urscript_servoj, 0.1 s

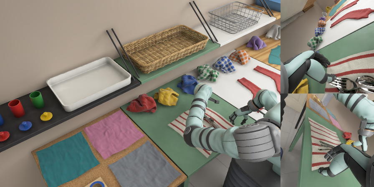R joints -10 -8 -3 133 57 -111 -9, 318 -139 44, 0 1 -100, 68 73 1, 31, tips 13 18 105, 17 62 105, 3 61 105. L joints 55 10 -48 75 60 -70 21, 515 -92 59, 0 -1 -100, -57 82 -1, 31, tips 13 -17 105, 18 -61 105, 4 -61 105. Torso joints 237. Base. Camera -129 776 1028, 63 -43 -65, -58 -81 -4
servoj([-0.1674, -0.1383, -0.0610, 2.3243, 0.9861, -1.9460, -0.1615]) # right
rq_move(157) # right
set_thumb([0.013, 0.018, 0.105]) # right
set_index([0.017, 0.062, 0.105]) # right
set_middle([0.003, 0.061, 0.105]) # right
servoj([0.9586, 0.1777, -0.8318, 1.3065, 1.0415, -1.2199, 0.3721]) # left
rq_move(156) # left
set_thumb([0.013, -0.017, 0.105]) # left
set_index([0.018, -0.061, 0.105]) # left
set_middle([0.004, -0.061, 0.105]) # left
set_torso([0.237])
set_base([0.000, 0.000, 0.0000])

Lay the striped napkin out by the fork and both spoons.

servoj([-0.1670, -0.1248, -0.0669, 2.3261, 0.9889, -1.9399, -0.1514]) # right
servoj([0.9665, 0.1687, -0.8301, 1.2853, 1.0373, -1.2132, 0.3724]) # left
rq_move(157) # left
set_middle([0.004, -0.061, 0.106]) # left
